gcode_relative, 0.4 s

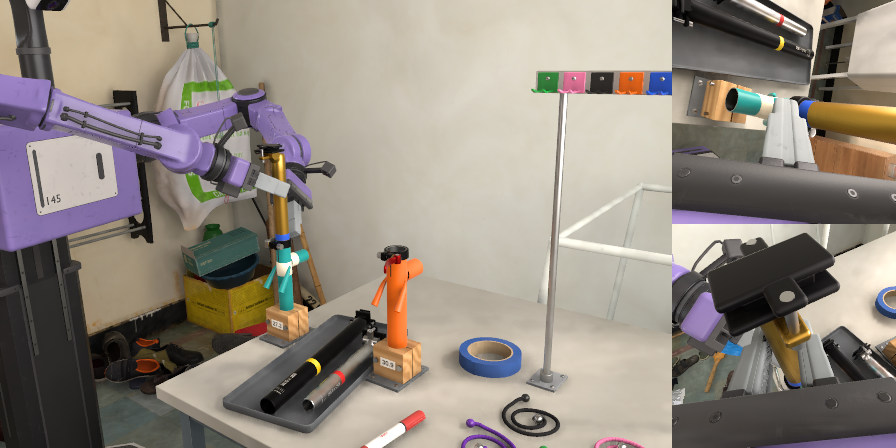R 552 141 315, 39 80 -46, 90 -44 0, 27. L 549 185 217, 44 -62 -64, -8 -74 66, 0. Camera 1297 -811 576, -52 81 -27, 85 53 -3

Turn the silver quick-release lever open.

T1 G91 G1 X0.1 Y0.0 Z0.0 A0.0 B0.0 C0.0 S0.0
T2 G91 G1 X1.1 Y-2.3 Z-1.8
